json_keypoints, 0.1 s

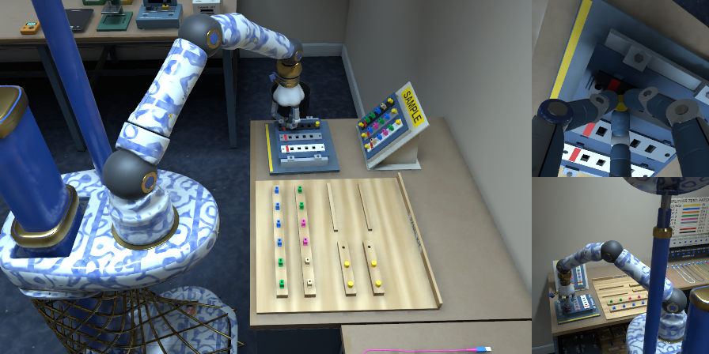R 423 431 66, 1 0 -100, 100 1 1, 7, tips 0 -10 146, 10 6 146, -11 6 146. Base. Camera 349 -694 962, 0 70 -71, 100 -1 -1
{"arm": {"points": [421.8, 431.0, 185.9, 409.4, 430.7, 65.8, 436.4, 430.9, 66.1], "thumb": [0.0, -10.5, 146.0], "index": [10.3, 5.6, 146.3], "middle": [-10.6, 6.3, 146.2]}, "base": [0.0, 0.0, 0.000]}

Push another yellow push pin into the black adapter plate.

{"arm": {"points": [422.0, 430.8, 185.9, 413.1, 430.5, 65.8, 433.1, 430.6, 66.0], "thumb": [0.0, -11.5, 146.0], "index": [11.3, 5.6, 146.3], "middle": [-11.6, 6.3, 146.2]}, "base": [0.1, -0.2, 0.000]}
